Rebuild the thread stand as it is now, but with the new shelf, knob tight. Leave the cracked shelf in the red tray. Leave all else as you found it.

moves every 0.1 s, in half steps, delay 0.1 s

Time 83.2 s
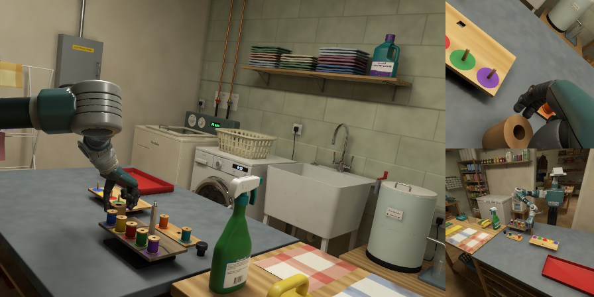C510 R435595530500600500571500570060t515510624i524584625m507584625r490541563l479539557e439516437

R496490500r500500502l500500502
R496472500r500500502
R498458492500502500500
R500458478500506500500r500499501
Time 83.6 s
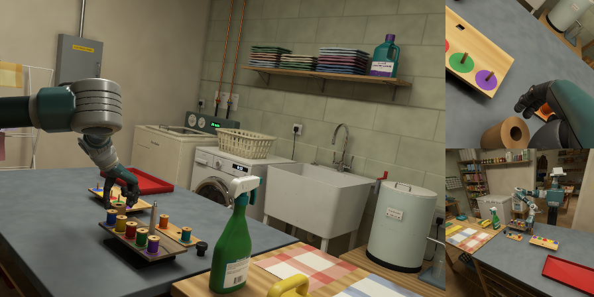C510 R435593530500600500571500570060t515509624i523584625m507584625r490541565l478539559e439515437

R500466456500512500500
R502472432500518500500
R504480414500524500500e496494428
R506484408500526500500
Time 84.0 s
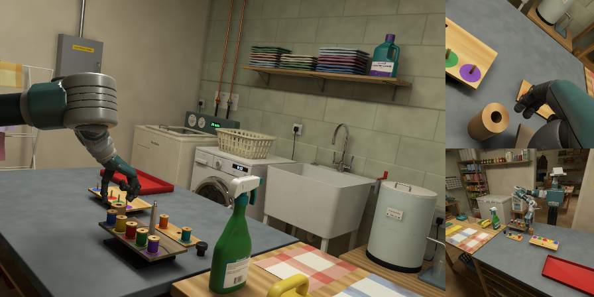C510 R436586519500600500578500563060t515509624i523584625m507584625r490540566l478539559e439512428

R502488420498522500500
R502492440498518500500
R500496464498510500500
R500498484
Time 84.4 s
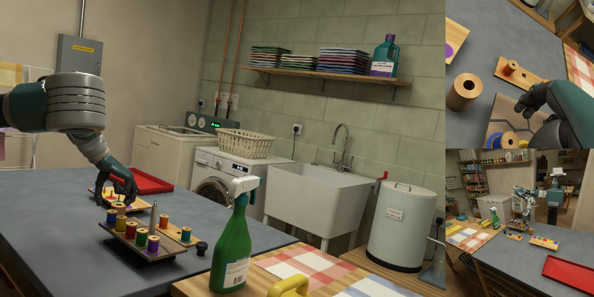C510 R437584504500600500586500551060t515509624i523584625m507584625r490540566l478539559e437513414

hold
hold
hold
R496514500500502498500t500505500i500495500m500495500
R496530502
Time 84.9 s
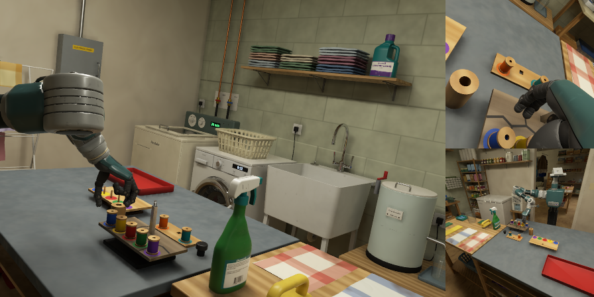C510 R438584503500600500586500550060t515509624i523584625m507584625r490540566l478539559e437513412

R496536502t500505500i500495500m500495500
R498530500t500504500i500495500m500495500
R496516498t500504500i500495500m500495500
Rt500504500
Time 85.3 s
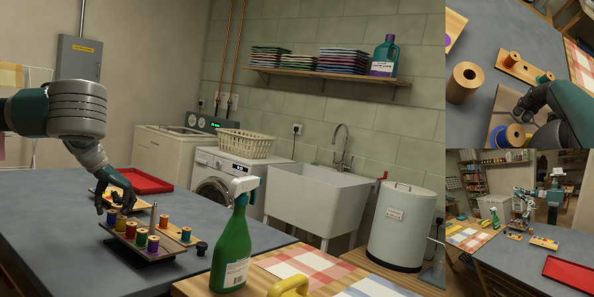C510 R437590503500600500587500550047t515515624i523577625m507577625r490540566l478539559e438516415

Rt500502500i500499500m500499500
Rt500508499i500496500m500496499r500500499l501500499
Rt500501500i500499500m500499500r500500501l501500500
Rt500505499i500497499m500497499r500500499l500500499
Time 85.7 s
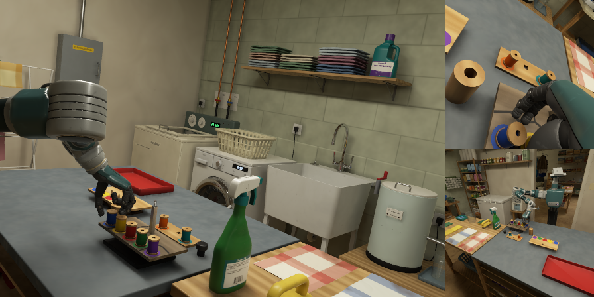C510 R437590503500600500587500550037t515521624i523573625m506573625r490540565l479539559e438516414

Rt500502500i500496500m500497500r500500501l500500501
Rt500508500i500491500m500491500
Rt500509501i500490501m500490501
Rt500503500i500499500m500499500r500500499
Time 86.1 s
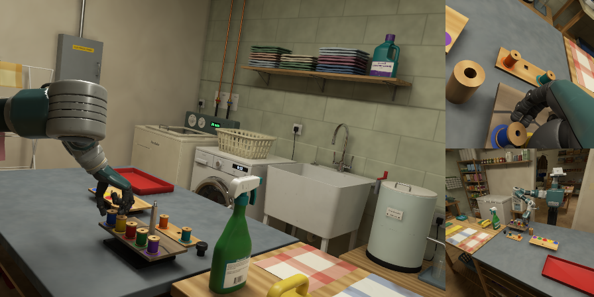C510 R437590503500600500587500550026t515526624i523567625m507567625r490540566l479539559e438516414

Rt500507498i500499499m500498499r500500497l500500498
Rt500509497i500499498m500498498l501500497
Rt500509498i500495499m500494498r500500497
R498492502r500500497l501501497e498488500
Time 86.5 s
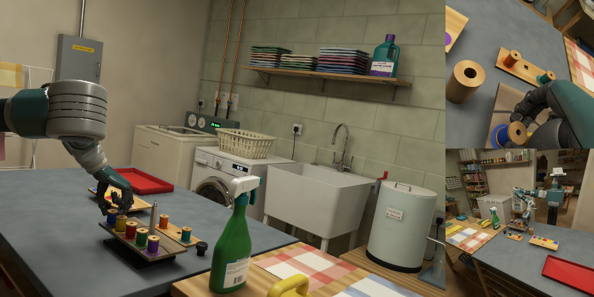C510 R437590503500600500587500550022t516530624i524566625m507567625r490540564l479539557e438516414

R498476502r500500497e496482496
R496460502r500500497l500500498
R496454498i499497499r500500497l500500498
R492458510
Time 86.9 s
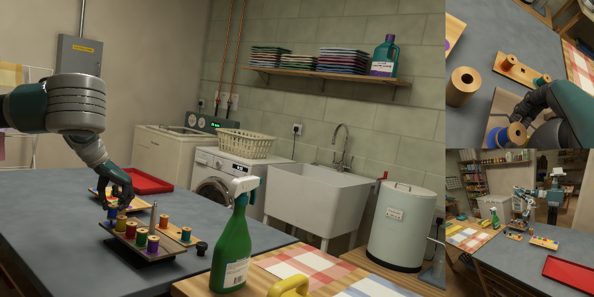C510 R437585504500600500587500550022t515529624i524564625m507566625r490540560l479540555e438513414

R486466528r500501497l500501498
R476480558
R464490586
R457498602t501509498r500501499l500501499e497478618
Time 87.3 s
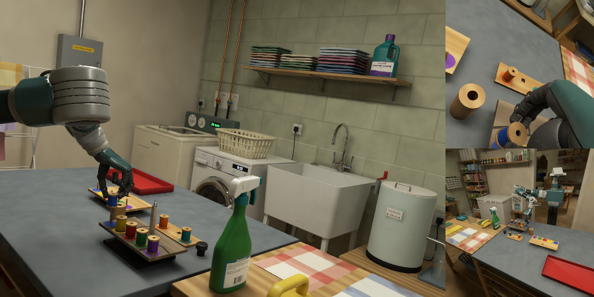C510 R434579511500600500587500550022t515529624i524565625m507566625r490541557l478541552e437510419

R455502608e489482624
R455504608e483492620
R453506608r499501499e477502618
R453508608e471508614
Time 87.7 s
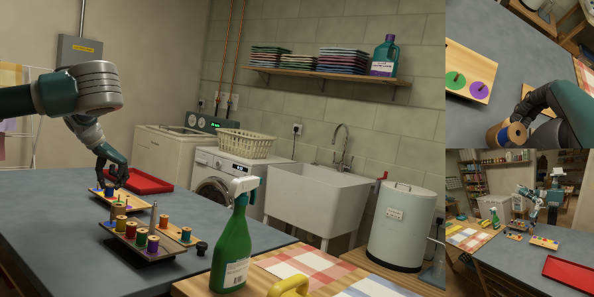C510 R425580533500600499587500550021t516529624i524565625m507566625r490542557l478541551e436506444

R455508608e465512608
R455508608e459516604
R455506608e451520602
R455506608e445524600
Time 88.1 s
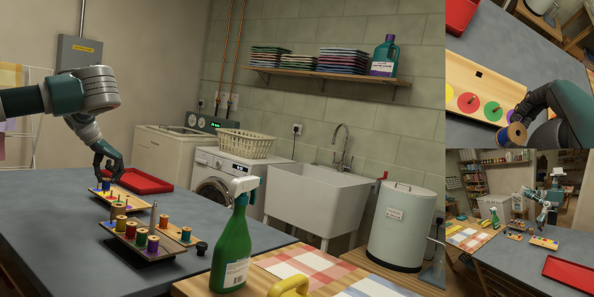C510 R416582555500600499587500550021t516529624i524565625m507566625r489542556l478542551e428508467

R455508608e440530594
R455508608e432532592
R455508608e424540590
R459506598e430552576
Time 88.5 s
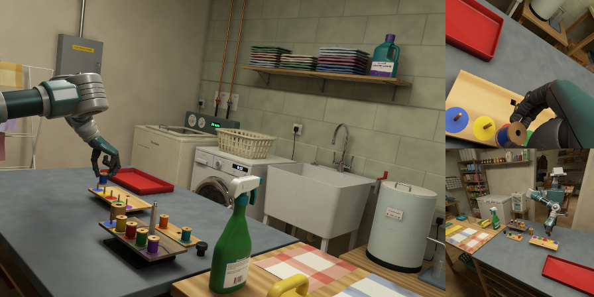C510 R408584575500600499587501550021t516529624i524565625m507566625r489542556l478542551e416513486

R466504576502500498500e444556556
R480504546e462544536
R492500520
hold
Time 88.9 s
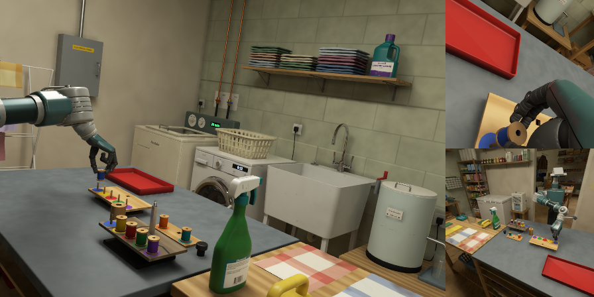C510 R401585591500600499587500550021t516529624i524565625m507566625r489542556l478542551e404522498

hold
hold
R498500498
hold
hold
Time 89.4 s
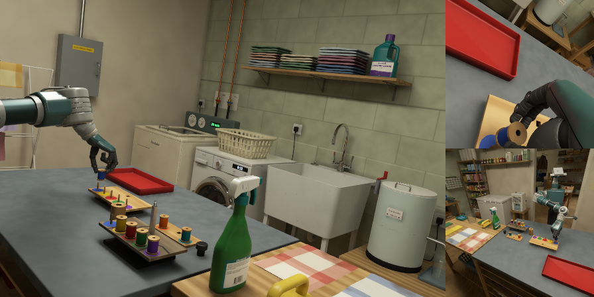C510 R402585591500600500587500550021t516529624i524565625m507566625r489542556l478542551e404523499

R500500498
hold
hold
R498500498
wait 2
R494500496
R492502494e504512498
R490504492e506518498
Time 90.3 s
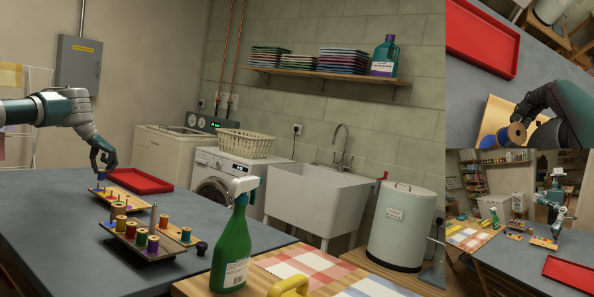C510 R402585591500600500587500550021t516529624i524565625m507566625r489542556l478542551e404523499

R490506492e504524502
R492506496e502520500
R496510496e502520500
R498510498e502522500
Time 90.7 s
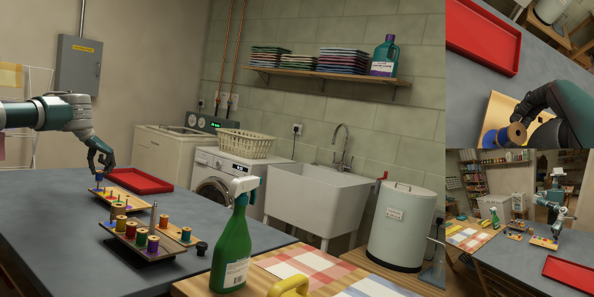C510 R400587590500600500587500550021t516529624i524565625m507566625r489542556l478542551e405527498

R498510498t499509498r500501500e500520502
R498512498e500524502
R498512498e500522500
R498512498e500522502
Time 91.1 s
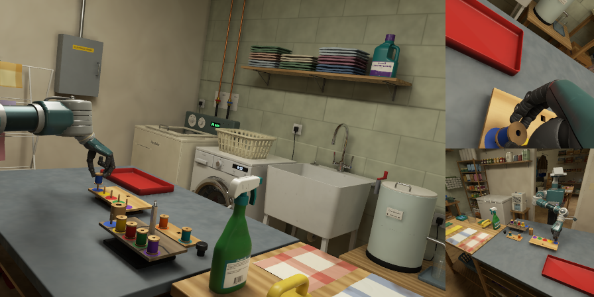C510 R400589590500600500587500550021t515529624i524565625m507566625r490543556l478542551e406530498

R498510500
R498508500
R498510498
R498512498e500532498
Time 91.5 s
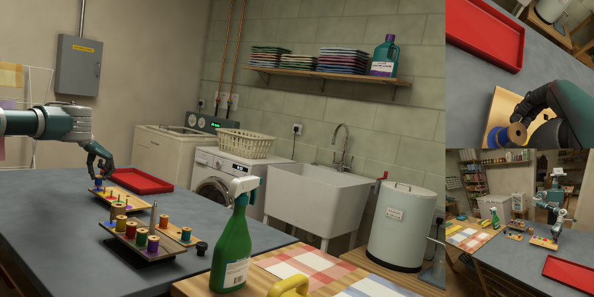C510 R400591590500600500587500550021t515529624i524565625m507566625r490543556l478542551e406533498

R498512498e498538500
R498512498
R498508500
hold
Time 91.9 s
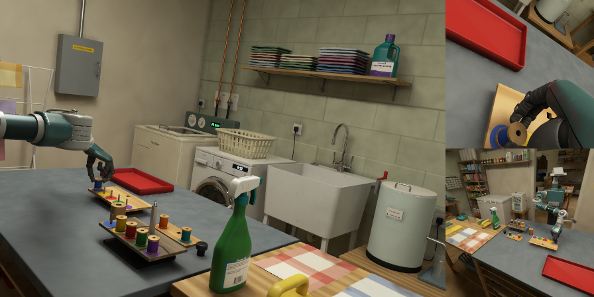C510 R400594590500600500587500549021t515529624i524565625m507566625r490543556l478542551e406538498

hold
R498500498t501509497
hold
hold
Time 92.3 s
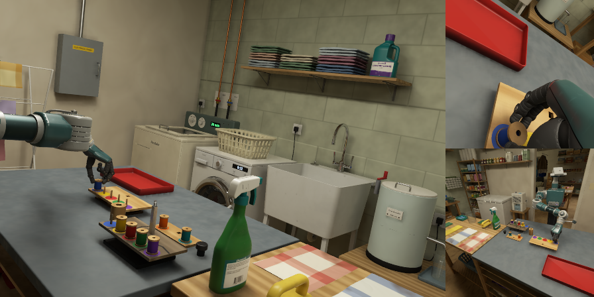C510 R400595590500600500587500550021t515529624i524565625m507566625r490543556l478542551e406539498

Rt500504499i500499500m500497499
Rt500500501i500499500m500500501
Rt500499500i500501500m500501500
Rt500499500i500502500m500502500
Rt500498500i500503500m500502500
Rt500497500i500503500m500503500
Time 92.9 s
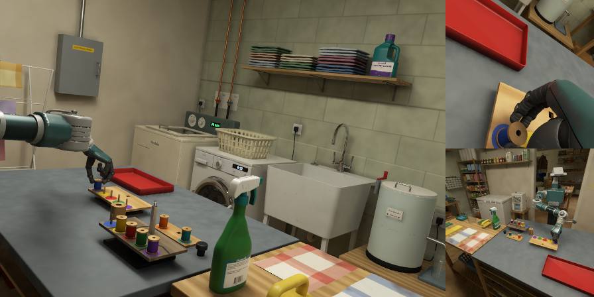C510 R400595590500600500587500550025t515527624i524566625m507567625r490543556l478542551e406539498

Rt500493500i500507500m500506500r500499502l500499501
Rr500498506l501497503
Rt500495500r500499505l501498505
Rl501499503
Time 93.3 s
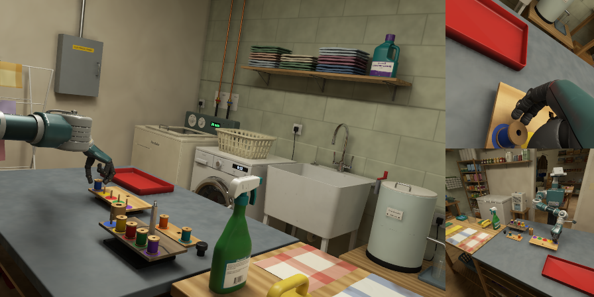C510 R400595590500600500587500550038t515521624i524573625m507573625r490541560l478539553e406539498

Rr500500502l500500502
Rr500500502l500500502
R498490498r500500502
R498474498r500500502l501500502
R504462488l501500502
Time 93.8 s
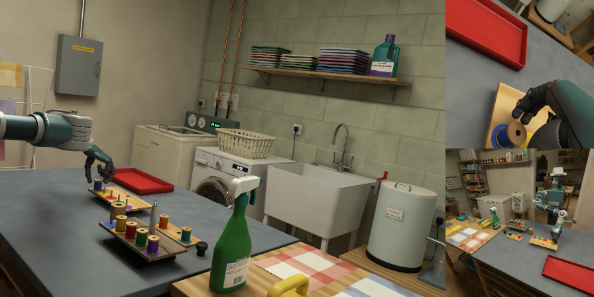C510 R400594590500600500587500549040t515519624i524574625m507574625r490541564l478539557e406539498

R512464470r500500501
R526474444r500499501
R538480418l500500501e572486436
R545486398r500499501e582484418
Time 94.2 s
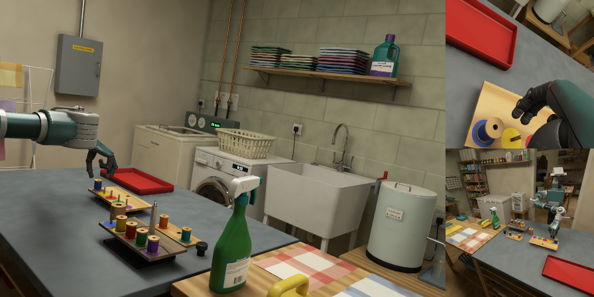C510 R402588585500600500587500550040t515519624i524574625m507574625r490541565l479539559e412536493

R549490392
R549494392
R547494394
R545498392e555496398
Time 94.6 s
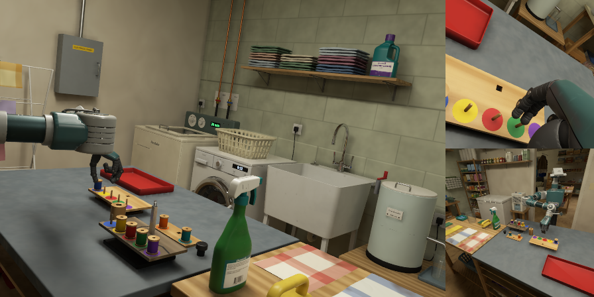C510 R414585561501600501587499550040t515519624i524574625m507574625r490540566l479539560e427534475

R547496392498500502500
R547496394
R547496396
R545498396e525496386
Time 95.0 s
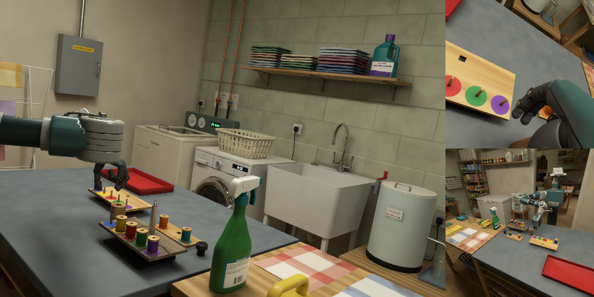C510 R424585540500600500587500550040t515519624i524574625m507574625r490540566l479539560e438533454

R547496396e517494380
R547496394e507496378
R547496394e499500374
R545496394e491500374
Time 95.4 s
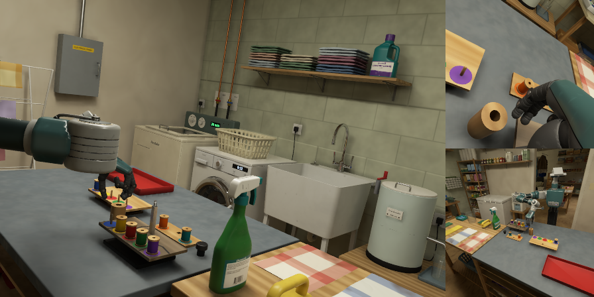C510 R434584518500600500587500550040t515519624i524574625m507574625r490540566l479539560e441533430

R545496396e481500374
R542496408e475500390
R534496428e476500414
R520496456e482500444
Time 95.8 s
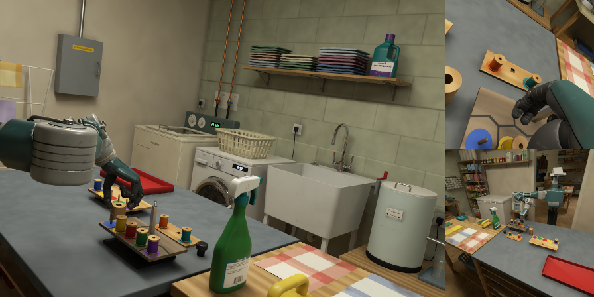C510 R444584498500600500587500550040t515519624i524574625m507574625r490540566l479539560e438532405

R506498480
hold
hold
hold
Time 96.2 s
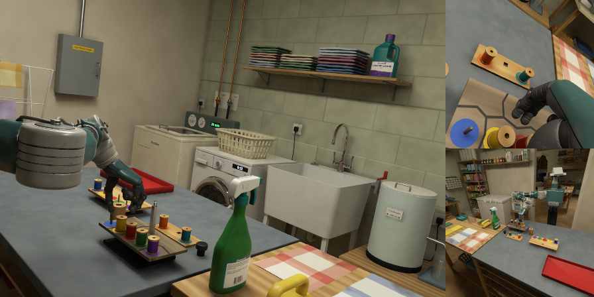C510 R446583494500600500587500550040t515519624i524574625m507574625r490540566l479539560e436532398

R498498500
hold
hold
R498498502
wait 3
R496514500
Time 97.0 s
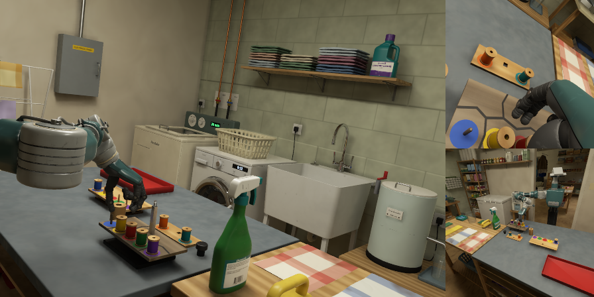C510 R446583494500600500587500550040t515519624i524574625m507574625r490540566l479539560e436532399

R496532502
R496538502
R498530502
R498516500
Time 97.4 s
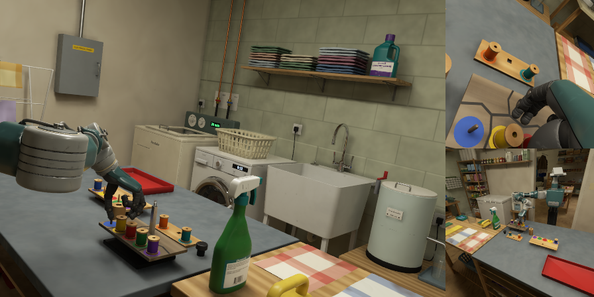C510 R446589495500600500587500550040t515519624i524574625m507574625r490540566l479539560e436534399

hold
hold
Rt500503500i500498500m499497500
Rt500508500i500492500m499491500
Rt500512500i500489500m500488500
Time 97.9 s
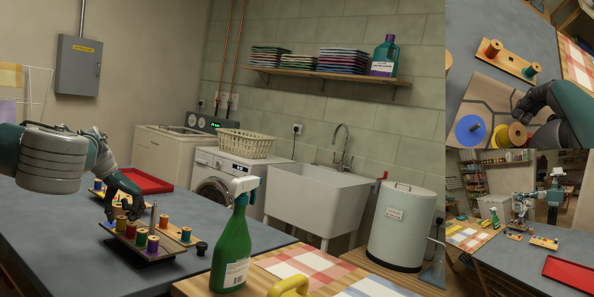C510 R446590495500600500587500550039t515520624i524573625m507573625r490540566l479539560e436535399

Rt500501500i499500500m500499500
Rt500505499i500498500m500498499r500500499l500500499
Rt501509498i499497499m500496498r500500497l501500497
R496496500t501511498i500494499m500494498
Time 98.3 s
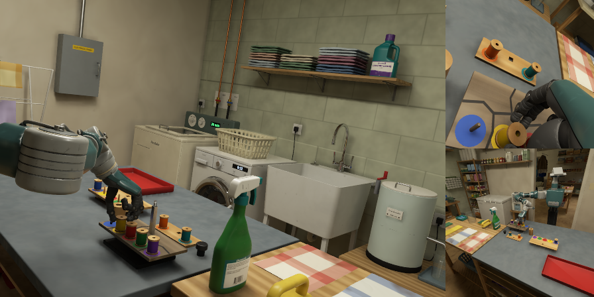C510 R446590495500600500587500550026t515526624i523568625m506567625r490540566l479539560e436535399

R496482500r500500497l501501497
R498468500m500494498r500500497l501501497
R498456500t500505499i500498500m500495499
R496456502r500500497l500500498
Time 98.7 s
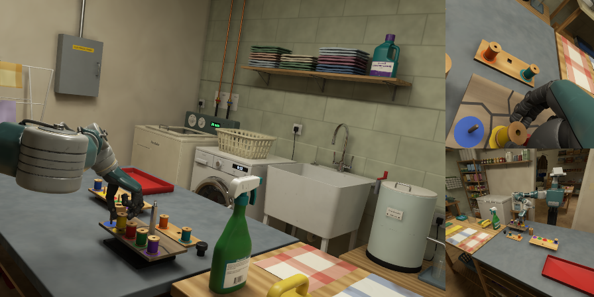C510 R446587495500600500587500550022t516529624i524565625m506566625r490540562l479540556e436534399

R488462518l500500498
R480472540r500501498
R468484572e522488576
R458494596r500501499l500501499e525490606
